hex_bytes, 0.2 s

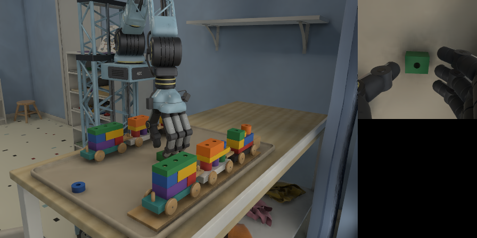R -35 296 791, 1 100 0, 68 -1 -73, 54, tips 0 -39 176, 30 38 178, 0 38 178, -30 38 178. Base. Camera 357, 1 26 97, 100 -2 0

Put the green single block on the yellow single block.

7FA806801800800800A40800800800800800800800800800800800800800800800
